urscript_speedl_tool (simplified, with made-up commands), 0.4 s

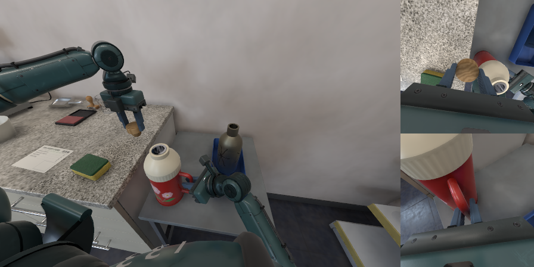R -49 454 282, -70 58 41, 51 1 86, 13. L -227 260 376, 0 100 1, 97 1 -23, 48. Base. Head 18 38. Camera 553, 0 61 79, 100 0 0

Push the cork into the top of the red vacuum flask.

right: speedl(in_tool([0.000, 0.000, 0.000, 0.00, 0.00, 0.00]), a=5)
right: rq_move(254)
left: speedl(in_tool([-0.093, 0.181, -0.076, 0.00, 0.00, 0.00]), a=5)
left: rq_move(173)
set_base([0.000, 0.000, 0.000])
set_head([0.00, 0.00])
